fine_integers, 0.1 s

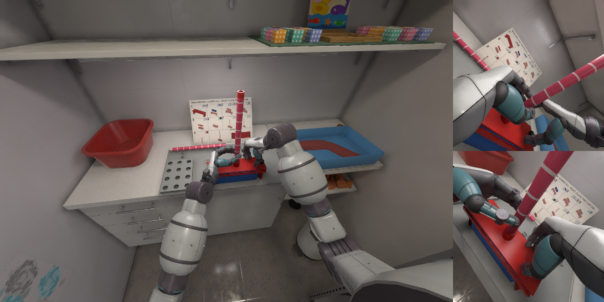R 641 -216 991, 0 0 -100, 92 40 0, 42, tips 21 27 152, 30 89 154, 6 90 154. L 634 -129 1056, 30 -95 0, -95 -30 0, 26, tips 21 -37 152, 30 -84 155, 6 -84 154. Base. Head -8 42. Camera 112 -12 1552, 74 -10 -67, -14 -99 0
64079,-21596,99073,-17208,-26267,47,4213,2112,2673,15245,3015,8878,15358,596,8973,15391,63436,-12864,105607,14354,-10505,14281,2614,2128,-3714,15245,2989,-8352,15479,610,-8383,15441,0,0,0,-1380,7345

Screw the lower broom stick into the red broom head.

64136,-21614,97554,-17195,-26273,109,3826,2151,2919,15253,3020,8827,15373,592,8860,15390,63681,-12803,105389,14377,-10484,14251,2523,2143,-3834,15228,2984,-8328,15495,606,-8392,15438,-5,6,-2,-1375,7346
